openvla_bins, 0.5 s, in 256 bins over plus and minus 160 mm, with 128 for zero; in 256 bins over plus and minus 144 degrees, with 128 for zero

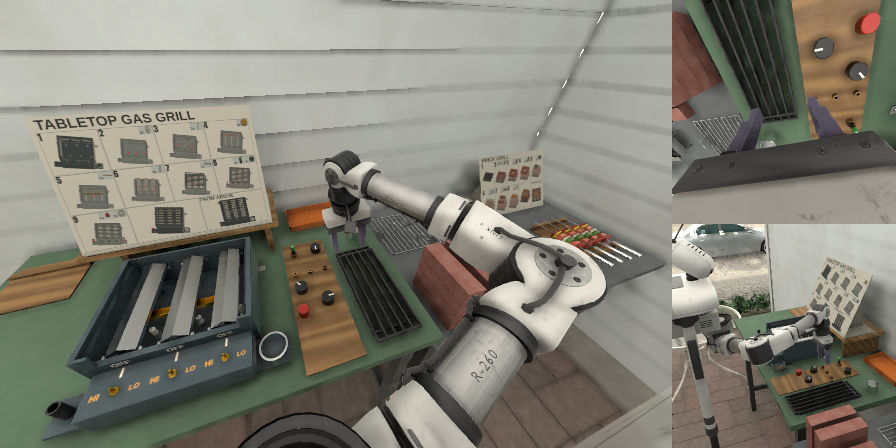R 36 54 617, 10 76 65, -95 27 -17, 64. Base. Head -19 38. Camera 1442, 0 -79 -62

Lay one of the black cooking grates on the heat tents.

128 128 128 128 128 128 148 128 79 128 128 128
